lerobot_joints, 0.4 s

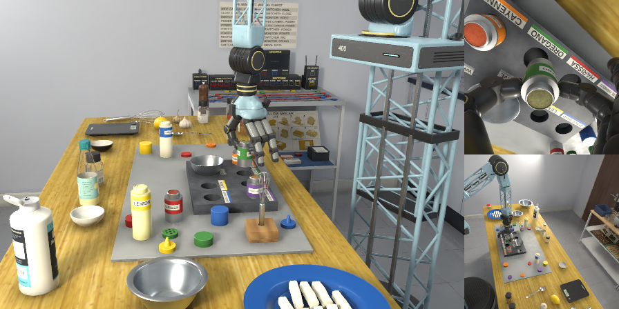R joints 10 49 1 129 -26 2 -87, 514 -71 1016, -1 1 -100, -23 97 1, 40, tips 0 -35 158, 30 95 176, 0 28 159, -30 95 176. Torso joints 821. Base. Camera 1219 1116 1455, -46 -83 -31, -88 48 2
{"j1.pos": 10.3, "j2.pos": 49.4, "j3.pos": 1.5, "j4.pos": 129.2, "j5.pos": -26.1, "j6.pos": 2.0, "j7.pos": -86.6, "grip.pos": 26, "thumb_x.pos": 0.0, "thumb_y.pos": -34.5, "thumb_z.pos": 158.1, "index_x.pos": 30.3, "index_y.pos": 95.2, "index_z.pos": 176.0, "middle_x.pos": 0.0, "middle_y.pos": 28.5, "middle_z.pos": 159.4, "ring_x.pos": -30.3, "ring_y.pos": 94.8, "ring_z.pos": 175.8, "t1.pos": 821.1, "forward.pos": 0.0, "left.pos": 0.0, "turn_left.pos": 0.0}

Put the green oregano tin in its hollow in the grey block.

{"j1.pos": 10.6, "j2.pos": 52.0, "j3.pos": 0.2, "j4.pos": 128.5, "j5.pos": -26.6, "j6.pos": -0.2, "j7.pos": -86.7, "grip.pos": 16, "thumb_x.pos": 0.0, "thumb_y.pos": -24.5, "thumb_z.pos": 153.9, "index_x.pos": 30.3, "index_y.pos": 95.3, "index_z.pos": 176.0, "middle_x.pos": 0.0, "middle_y.pos": 12.2, "middle_z.pos": 153.0, "ring_x.pos": -30.3, "ring_y.pos": 94.1, "ring_z.pos": 176.1, "t1.pos": 821.2, "forward.pos": 0.1, "left.pos": 0.0, "turn_left.pos": 0.0}
